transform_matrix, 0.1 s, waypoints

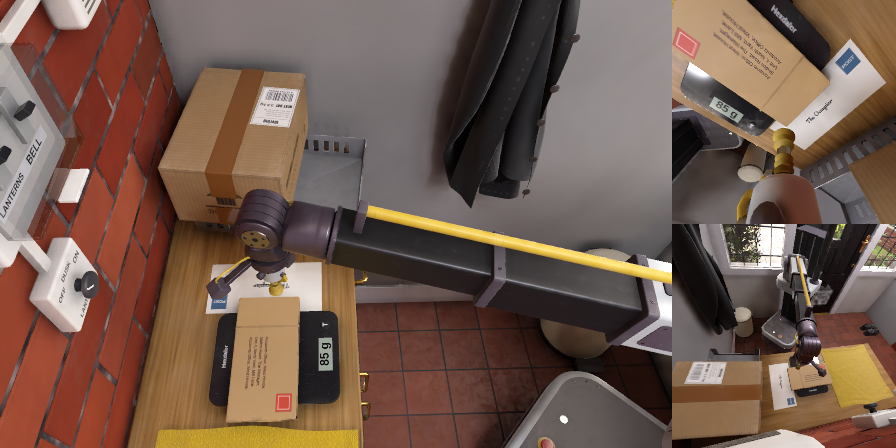R 750 459 975, 0 0 -100, 99 13 0, 40. Camera 385 692 1706, 42 -44 -79, -72 -69 0
matrix: -0.130 0.992 0.001 0.750 0.992 0.130 0.001 0.459 0.001 0.001 -1.000 0.975; gripper: 0.040

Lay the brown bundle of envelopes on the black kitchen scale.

matrix: -0.129 0.992 -0.001 0.727 0.992 0.129 -0.001 0.435 -0.001 -0.001 -1.000 1.016
